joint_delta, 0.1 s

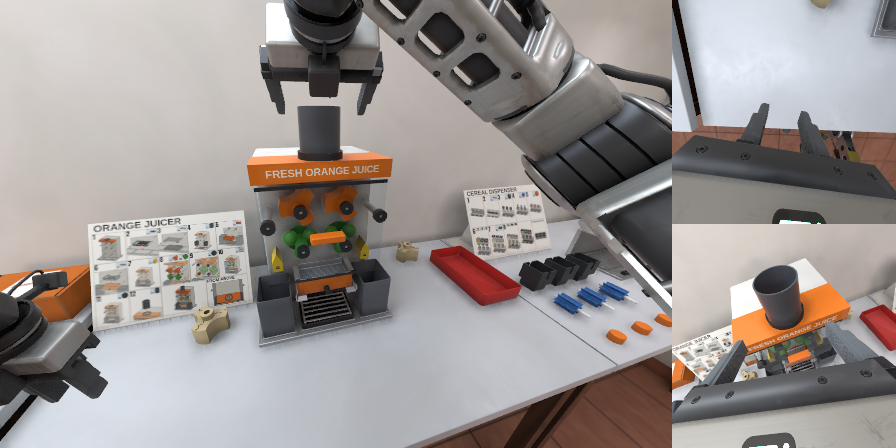R joints 112 11 -60 89 52 -107 -117, 512 -22 557, 86 0 -51, -1 -100 -1, 110. L joints 122 85 -120 127 88 -83 -138, 353 340 192, 15 0 -99, 0 -100 0, 42. Torso joints 390. Base. Camera 132 -8 537, 90 -8 -42, -9 -100 0

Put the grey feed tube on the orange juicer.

done
